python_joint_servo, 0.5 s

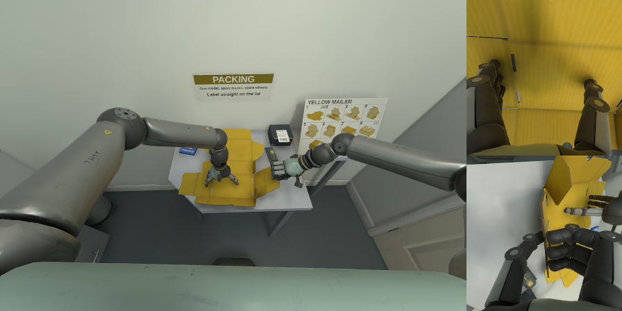R joints 68 54 -96 93 -43 16 39, 510 -177 900, 2 61 -79, 2 79 61, 0, tips 0 -5 147, 23 12 109, 0 11 109, -23 12 109. L joints 80 10 -121 74 -56 -1 -116, 528 66 817, 1 0 -100, -5 -100 0, 126, tips 0 76 145, 23 -74 147, 0 -74 147, -23 -74 147. Torso joints 846. Base. Head 1 53. Camera 125 -2 1565, 61 1 -80, 2 -100 0
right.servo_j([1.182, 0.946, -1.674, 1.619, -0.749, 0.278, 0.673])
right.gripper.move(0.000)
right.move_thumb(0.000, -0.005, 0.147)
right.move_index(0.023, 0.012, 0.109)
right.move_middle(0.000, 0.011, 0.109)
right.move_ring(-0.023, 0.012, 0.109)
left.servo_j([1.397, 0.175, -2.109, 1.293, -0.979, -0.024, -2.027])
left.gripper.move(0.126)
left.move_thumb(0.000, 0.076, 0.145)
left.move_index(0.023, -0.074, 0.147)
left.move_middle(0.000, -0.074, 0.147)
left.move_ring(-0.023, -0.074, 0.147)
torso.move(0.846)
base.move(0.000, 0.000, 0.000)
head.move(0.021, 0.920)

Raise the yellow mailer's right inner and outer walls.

right.servo_j([1.177, 0.768, -1.607, 1.678, -0.769, 0.125, 0.847])
right.move_thumb(0.000, 0.005, 0.142)
right.move_index(0.023, 0.011, 0.108)
right.move_middle(0.000, 0.012, 0.108)
right.move_ring(-0.023, 0.010, 0.107)
left.servo_j([1.374, 0.171, -2.117, 1.272, -0.954, -0.019, -2.044])
left.gripper.move(0.117)
left.move_thumb(0.000, 0.068, 0.148)
left.move_index(0.023, -0.066, 0.149)
left.move_middle(0.000, -0.065, 0.149)
left.move_ring(-0.023, -0.061, 0.152)
torso.move(0.845)
